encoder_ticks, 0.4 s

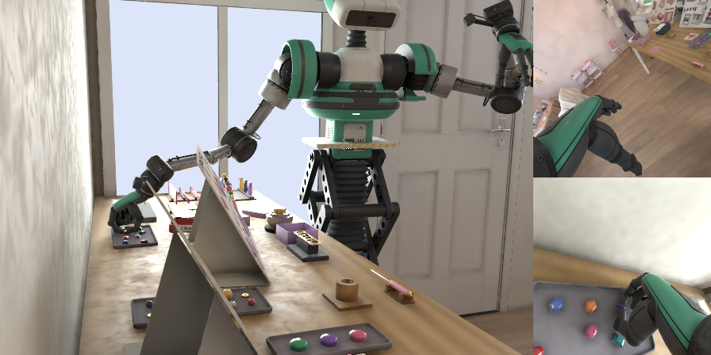R joints -12 30 47 73 -5 -72 72, 157 -742 1, 0 0 -100, -41 -91 0, 0, tips 17 35 106, 19 57 108, 7 44 66, -9 41 59, -21 40 53. L joints 55 59 -18 123 65 -107 38, 434 275 439, 0 0 -100, -100 0 0, 96, tips 15 12 123, 21 -106 124, 4 -106 125, -13 -107 122, -28 -104 102. Torso joints 340. Base. Camera 1620 -643 391, -97 21 -15, 21 98 1
1917,2389,2581,2878,1993,1223,2871,0,17,35,106,19,57,108,7,44,66,-9,41,59,-21,40,53,2677,2716,1849,3445,2784,836,2483,96,15,12,123,21,-106,124,4,-106,125,-13,-107,122,-28,-104,102,340,0,0,2048

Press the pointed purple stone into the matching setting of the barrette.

1916,2388,2581,2880,1994,1222,2870,0,17,37,107,19,55,108,7,44,74,-10,41,66,-21,39,60,2677,2716,1849,3446,2784,836,2483,96,15,12,123,21,-106,124,4,-106,125,-13,-107,122,-28,-104,102,340,0,0,2048
